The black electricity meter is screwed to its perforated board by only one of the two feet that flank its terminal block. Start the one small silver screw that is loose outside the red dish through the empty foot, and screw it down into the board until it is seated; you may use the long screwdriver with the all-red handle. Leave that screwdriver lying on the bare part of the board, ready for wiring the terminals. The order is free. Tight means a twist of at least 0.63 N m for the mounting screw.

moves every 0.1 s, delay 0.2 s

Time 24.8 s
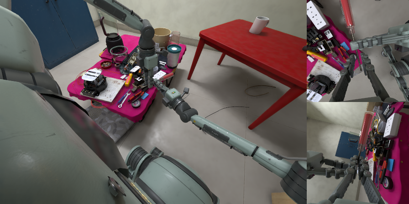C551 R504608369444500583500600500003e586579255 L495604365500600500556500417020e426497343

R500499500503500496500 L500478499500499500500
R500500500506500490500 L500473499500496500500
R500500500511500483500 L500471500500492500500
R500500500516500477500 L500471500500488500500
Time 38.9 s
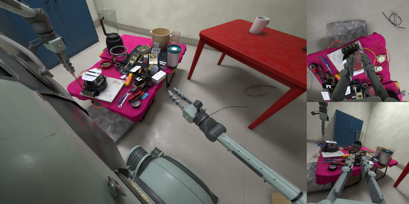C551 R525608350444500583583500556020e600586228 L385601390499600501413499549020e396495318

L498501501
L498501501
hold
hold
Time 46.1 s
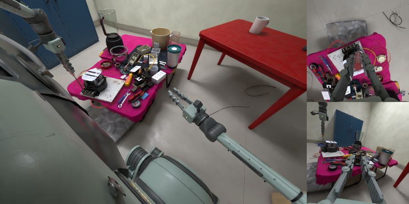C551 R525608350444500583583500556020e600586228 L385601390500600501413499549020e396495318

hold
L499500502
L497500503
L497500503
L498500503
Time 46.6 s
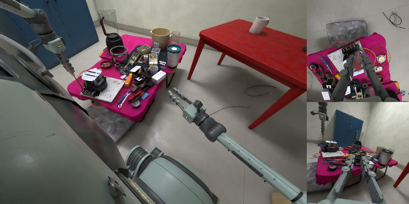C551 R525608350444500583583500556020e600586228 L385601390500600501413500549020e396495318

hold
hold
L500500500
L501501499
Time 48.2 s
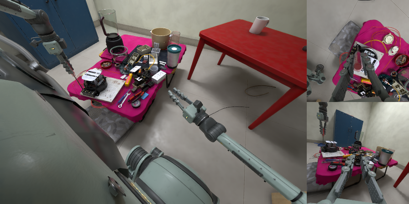C551 R525608350444500583583500556020e600586228 L385602390500600500478500597020e392499316

L500501499501558500500
L500501500500558500500e498504499
L500501500500558501500
L500501500500558501500
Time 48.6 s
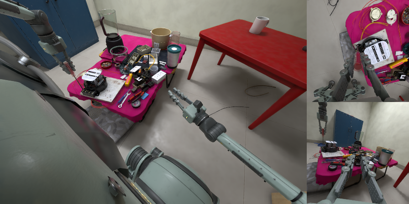C551 R525608350444500583583500556020e600586228 L385602389500600501560499580020e390502313

L499501500500558500500
L499501500500558500500
L499501500501558500500
L500501500501558501500
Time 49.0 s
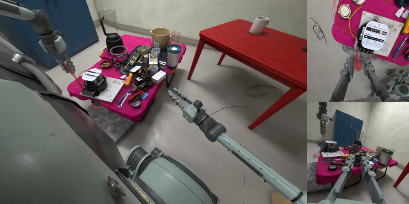C551 R525608350444500583583500556020e600586228 L384602389500600500600500506020e389504313

L500501500501558501500
L500501501500558501500
L499501501500558500500
L499501501501558500500
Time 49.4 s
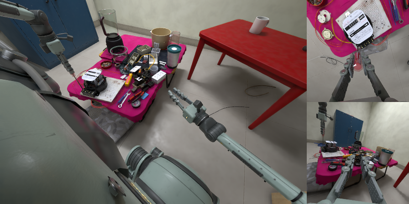C551 R525608350444500583583500556020e600586228 L384602389500600501570500428020e388506312

L500501500501558500500
L500501501501558501500
L500501501501554500500
L500501501501534500500
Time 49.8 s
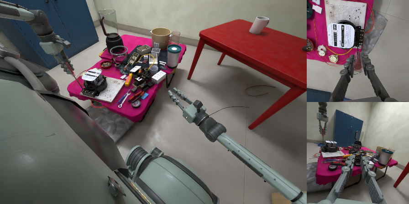C551 R525608350444500583583500556020e600586228 L384602390500600500490500400020e387508311

hold
L500501500500503500500
hold
hold
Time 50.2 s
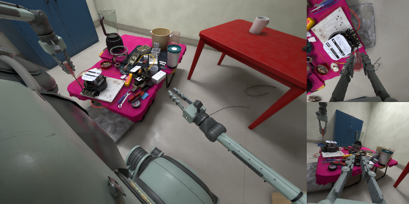C551 R525608350444500583583500556020e600586228 L384602390500600500443500418020e386509311

L500500500500494500500
L500498500500489500500
L500497500500492500500
L499496499500494500500
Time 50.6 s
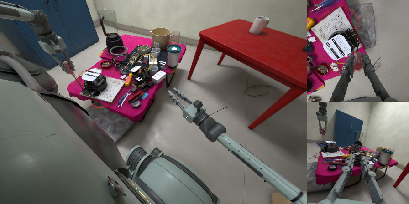C551 R525608350444500583583500556020e600586228 L384602390500600500445500416020e386509311

L499497499500477500500
L500498500500456500500
L501499500500447500500
L501499500500446499500
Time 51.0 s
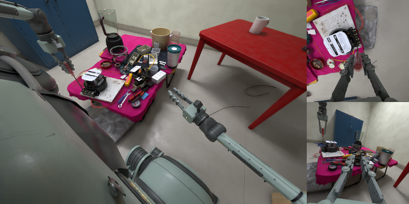C551 R525608350444500583583500556020e600586228 L384601389500600500464500407020e386508310

L500499500500446499500
L500500500499446500500
L501500500499446500500
L501500500500446500500
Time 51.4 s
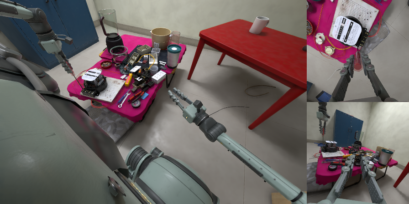C551 R525608350444500583583500556020e600586228 L384601389501600501543500410020e387506311

L500500500500445500500e504492503
L500500501500445499500
L500500501500446499500
L501499501500446500500
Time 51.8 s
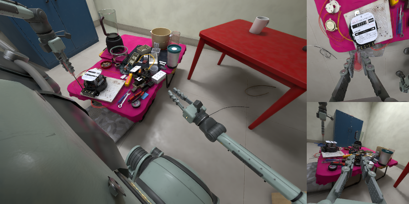C551 R525608350444500583583500556020e600586228 L384601389500600500595500470020e388504312

L501499500499446500500
L500500500499445500500
L499500501500445500500
L499499501500446500500
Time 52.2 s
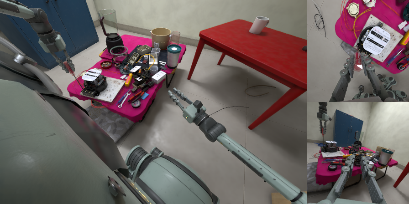C551 R521609351445500583583500555020e595587228 L380602392500600500587500549020e385503315

L500499501500446499500
L500500501500446499500e506493505
L499501500500445500500
L499501500500445500500
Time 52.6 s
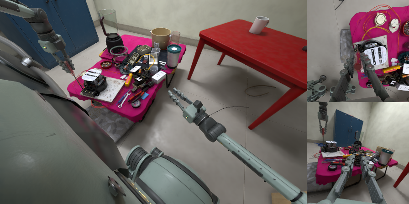C551 R521609351445500583583500555020e595587228 L380602392501600500523500597020e386501316

L499500500500446500500
L499499500500448500500
L499500501500459500500
L500501500500472500500
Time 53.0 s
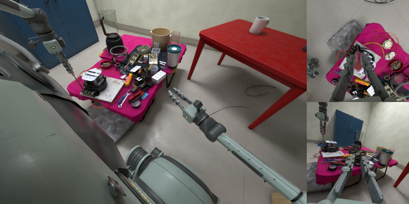C551 R525608350444500583583500556020e600586228 L384601390500600501444500583020e394497317

L500502500500485499500
L500501500
hold
hold
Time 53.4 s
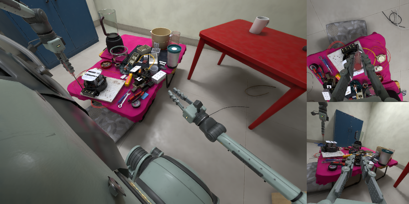C551 R525608350444500583583500556020e600586228 L384601390500600501413500549020e395496318

hold
L501500498
L502500497
L502500497
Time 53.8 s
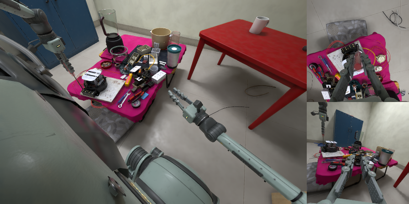C551 R525608350444500583583500556020e600586228 L384602390501600501413500549020e395496318

L501500498499500500500
hold
L501500499
hold
L500500499
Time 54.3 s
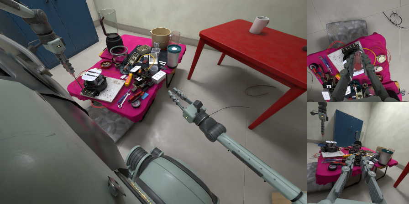C551 R525608350444500583583500556020e600586228 L384602389500600501413500549020e395495317

L499500501
L498500503
L498500504
L499500503
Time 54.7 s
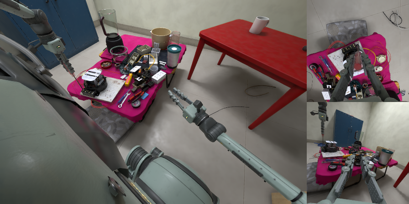C551 R525608350444500583583500556020e600586228 L384602389500600501413500549020e395495317

hold
hold
L500500500
L501501499
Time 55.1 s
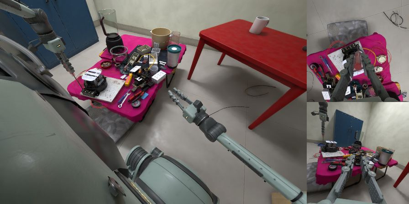C551 R525608350444500583583500556020e600586228 L384602390501600499413501549020e395497318

L501501498501500501500
L500500499
hold
hold
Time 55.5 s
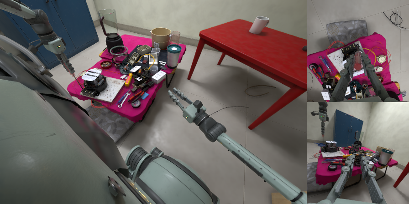C551 R525608350444500583583500556020e600586228 L384602390500600500413500549020e395496318

L501500500500503501500
L501501499500509500500
L500501499501528500500
L500501499500547500500
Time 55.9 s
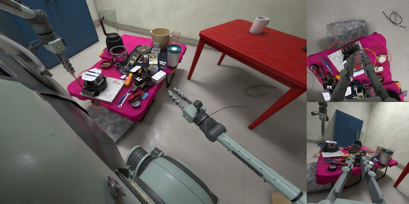C551 R525608350444500583583500556020e600586228 L384602390500600500415500552020e395496318

L501501500500555501500e495506497
L501501500500557500500
L500501499500558500500
L500501499500558500500
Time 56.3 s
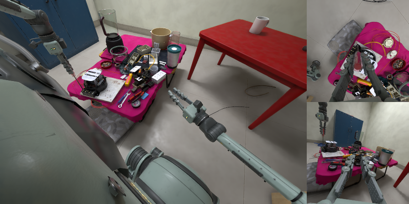C551 R525608350444500583583500556020e600586228 L385602390500600501467499594020e393498316

L500501499500558500500
L500501499500558500500
L500501499500558500500
L500501499500558501500
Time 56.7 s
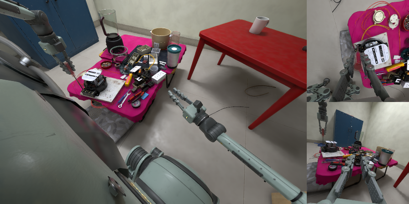C551 R521609351445500583583500555020e595587228 L380603391500600501551499586020e386502316

L500501500500558501500
L499501500500558500500
L499501500500558500500
L500501500500558501500
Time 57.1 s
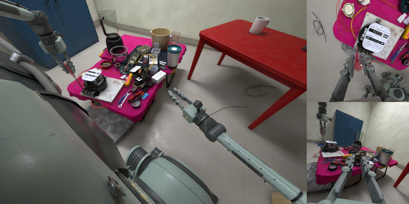C551 R521609351445500583583500555020e595587228 L380603391500600501599500517020e384504314

L500501500500558501500
L499501500500558500500
L499501500500558501500
L500501500500558501500
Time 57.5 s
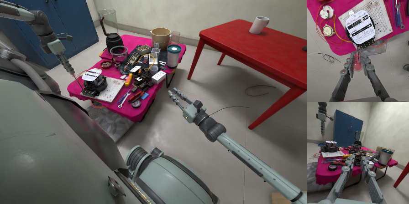C551 R521609351445500583583500555020e595587228 L380603391500600501577500436020e383507313

L499501500500558501500
L499501500500558501500
L499501500500558501500
L500501501500554501500
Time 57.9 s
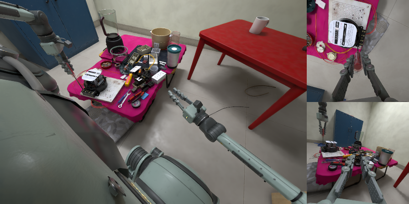C551 R521609351445500583583500555020e595587228 L380603391500600501501501400020e382509313

L500501501500534501500
L500501500500513500500
hold
hold
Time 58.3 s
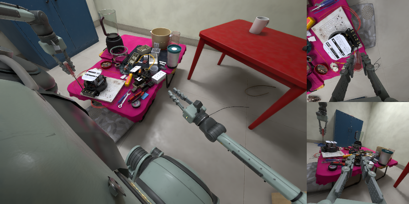C551 R521609351445500583583500555020e595587228 L380603391500600501442501418020e381510312

L500499500500494500500
L500498499500490500500
L500497500500492500500
L500496500500493500500
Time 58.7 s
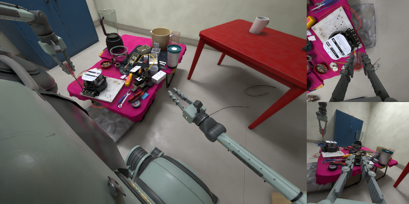C551 R525608350444500583583500556020e600586228 L384602389500600501447501415020e386509310

L500497500499477500500
L500498500499457500500
L500499500500448500500
L500499500500446500500e503493502
